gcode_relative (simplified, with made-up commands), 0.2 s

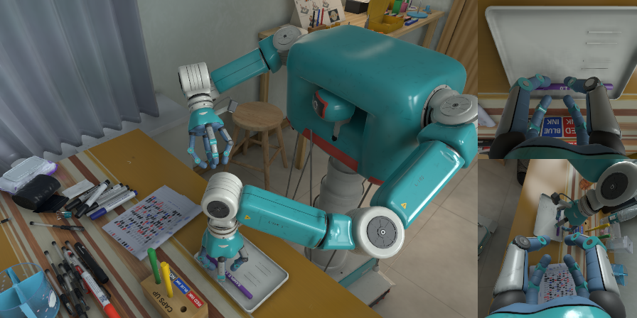R 489 -23 187, 21 73 -65, 96 -28 -1, 34, tips 0 -24 123, 24 0 123, 0 24 123, -24 0 123. L 566 135 27, 3 0 -100, -81 58 -2, 32, tips 0 23 123, 23 0 123, 0 -23 123, -23 0 123. Base. Camera 787 529 680, -44 -66 -61, -83 55 0

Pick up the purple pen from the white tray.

T1 G91 G1 X-0.1 Y-0.4 Z0.2
T2 G91 G1 X0.0 Y0.0 Z-6.2 A0.0 B0.5 C-0.1 S21.5
T2 M100 (thumb) 0.0 -3.0 0.1
T2 M100 (index) -1.9 0.0 -0.1
T2 M100 (middle) 0.0 2.7 0.1
T2 M100 (ring) 1.9 0.0 -0.1
